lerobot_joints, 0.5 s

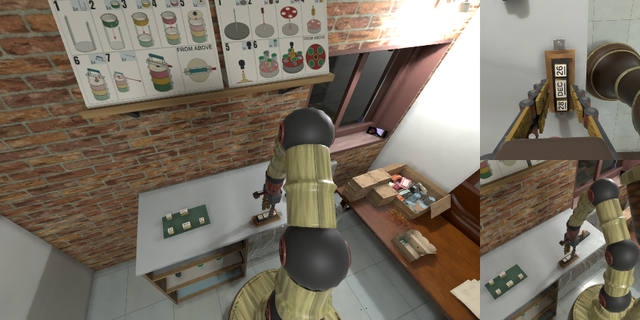R joints 36 16 34 106 1 24 67, 410 -276 76, 0 0 -100, -97 24 0, 38. Torso joints 256. Camera 46 143 952, 60 -40 -69, -55 -83 0
{"j1.pos": 36.3, "j2.pos": 15.6, "j3.pos": 34.2, "j4.pos": 106.0, "j5.pos": 0.5, "j6.pos": 23.9, "j7.pos": 67.2, "grip.pos": 29, "t1.pos": 256.1}

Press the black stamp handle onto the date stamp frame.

{"j1.pos": 43.8, "j2.pos": 20.7, "j3.pos": 29.4, "j4.pos": 96.7, "j5.pos": 0.0, "j6.pos": 32.9, "j7.pos": 57.9, "grip.pos": 46, "t1.pos": 256.1}
